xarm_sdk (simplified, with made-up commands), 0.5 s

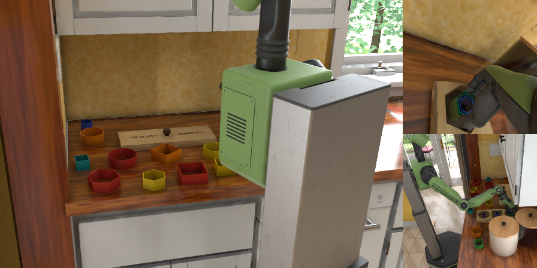R 597 -487 50, 0 -1 -100, 53 -85 1, 50, tips 15 11 125, 24 75 126, 7 77 125, -10 43 56. Base. Camera -598 709 710, 71 -58 -39, -63 -78 2
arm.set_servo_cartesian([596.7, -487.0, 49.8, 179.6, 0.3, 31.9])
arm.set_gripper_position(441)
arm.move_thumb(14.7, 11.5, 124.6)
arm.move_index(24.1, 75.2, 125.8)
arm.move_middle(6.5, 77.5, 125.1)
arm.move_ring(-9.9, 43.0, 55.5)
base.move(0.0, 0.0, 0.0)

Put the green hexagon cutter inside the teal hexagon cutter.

arm.set_servo_cartesian([597.0, -487.2, 49.8, 179.9, -1.0, 29.4])
arm.set_gripper_position(310)
arm.move_thumb(14.9, 24.5, 123.7)
arm.move_index(22.7, 68.1, 124.8)
arm.move_middle(6.3, 71.5, 123.9)
arm.move_ring(-9.9, 43.0, 55.4)
